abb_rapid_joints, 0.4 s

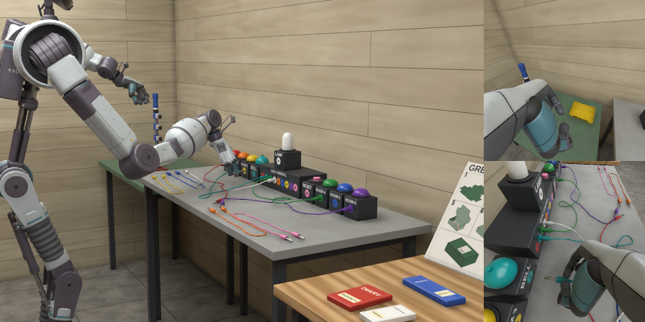R joints 45 10 -31 86 4 -103 139, 778 -102 47, 46 33 -83, -17 -88 -45, 0, tips 24 44 133, 28 71 135, 9 56 79. L joints 30 104 -35 121 50 -35 103, 586 525 303, 31 -35 -88, -76 -65 0, 10, tips 25 -36 133, 26 -80 136, 8 -54 93. Torso joints 539. Base. Camera -347 -2400 553, 44 88 -17, 89 -45 -1
T_ROB_R: MoveAbsJ [45.5,10.3,-31.5,86.2,3.5,-102.5,139.2], vmax, fine, tool0;
T_ROB_R: g_MoveTo 0.0;
T_ROB_R: Set_thumb [24.5,43.8,133.1];
T_ROB_R: Set_index [27.9,71.0,135.1];
T_ROB_R: Set_middle [8.8,55.6,78.8];
T_ROB_L: MoveAbsJ [29.9,104.0,-34.7,121.2,50.4,-35.5,102.5], vmax, fine, tool0;
T_ROB_L: g_MoveTo 10.1;
T_ROB_L: Set_thumb [24.5,-36.5,132.8];
T_ROB_L: Set_index [25.9,-79.8,135.7];
T_ROB_L: Set_middle [8.0,-54.2,92.7];
Set_torso [539.3];
Set_base [0.0,0.0,0.0];

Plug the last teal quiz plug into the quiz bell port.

T_ROB_R: MoveAbsJ [47.1,8.9,-31.4,80.1,3.0,-98.6,138.7], vmax, fine, tool0;
T_ROB_R: Set_thumb [25.5,52.1,129.1];
T_ROB_R: Set_index [29.1,63.0,131.1];
T_ROB_R: Set_middle [8.8,55.4,78.4];
T_ROB_L: MoveAbsJ [29.9,104.1,-34.8,121.3,50.4,-35.4,102.6], vmax, fine, tool0;
T_ROB_L: Set_thumb [24.5,-36.4,132.8];
T_ROB_L: Set_index [25.5,-80.0,135.8];
T_ROB_L: Set_middle [8.0,-54.2,92.6];
Set_base [0.1,0.1,0.0];
